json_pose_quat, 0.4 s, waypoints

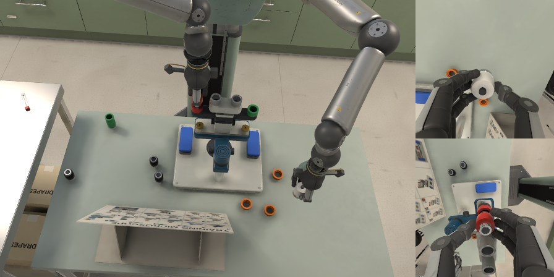R 393 -49 322, -3 2 -100, -100 0 3, 30, tips 0 -24 145, 23 18 146, 0 24 147, -23 19 146. L 607 310 141, -1 0 -100, 100 1 -1, 35, tips 0 24 145, 23 -17 145, 0 -29 147, -23 -17 144. Base. Camera 1100 -31 1182, -54 2 -84, -4 100 5
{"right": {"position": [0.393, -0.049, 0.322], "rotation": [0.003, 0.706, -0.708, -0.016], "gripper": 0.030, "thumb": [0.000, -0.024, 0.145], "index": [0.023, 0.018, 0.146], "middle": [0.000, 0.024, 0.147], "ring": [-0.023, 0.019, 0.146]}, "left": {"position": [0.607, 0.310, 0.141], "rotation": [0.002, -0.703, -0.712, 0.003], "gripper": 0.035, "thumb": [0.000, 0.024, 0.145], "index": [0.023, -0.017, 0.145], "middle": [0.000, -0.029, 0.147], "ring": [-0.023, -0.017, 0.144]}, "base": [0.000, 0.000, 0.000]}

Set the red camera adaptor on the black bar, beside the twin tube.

{"right": {"position": [0.393, -0.049, 0.314], "gripper": 0.015, "thumb": [0.000, -0.020, 0.144], "index": [0.023, 0.019, 0.146], "middle": [0.000, 0.018, 0.146]}, "left": {"position": [0.606, 0.310, 0.141], "rotation": [0.000, -0.702, -0.712, 0.003], "gripper": 0.021, "thumb": [0.000, 0.011, 0.141], "index": [0.023, -0.015, 0.145], "middle": [0.000, -0.010, 0.141], "ring": [-0.023, -0.015, 0.144]}, "base": [0.001, 0.000, 0.000]}
